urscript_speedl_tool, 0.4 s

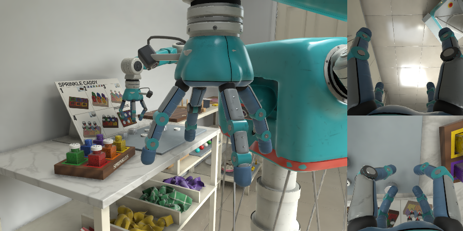R -167 215 1084, 0 100 0, -97 0 -23, 44, tips 0 -29 123, 28 0 123, 0 28 123, -28 0 123. L 44 95 297, 0 100 0, -27 0 96, 126, tips 0 73 123, 73 0 123, 0 -73 123, -73 0 123. Base. Camera 335, 0 18 98, 100 -1 0

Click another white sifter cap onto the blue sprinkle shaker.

speedl(in_tool([-0.214, -0.106, 0.042, 0.02, 0.02, 0.33]), a=5) # right
rq_move(167) # right
set_thumb([0.000, 0.000, 0.000]) # right
set_index([0.000, 0.000, 0.000]) # right
set_middle([0.000, 0.000, 0.000]) # right
set_ring([0.000, 0.000, 0.000]) # right
speedl(in_tool([0.000, 0.000, 0.000, 0.00, 0.00, 0.00]), a=5) # left
rq_move(0) # left
set_thumb([0.000, 0.000, 0.000]) # left
set_index([0.000, 0.000, 0.000]) # left
set_middle([0.000, 0.000, 0.000]) # left
set_ring([0.000, 0.000, 0.000]) # left
set_base([0.000, 0.000, 0.000])
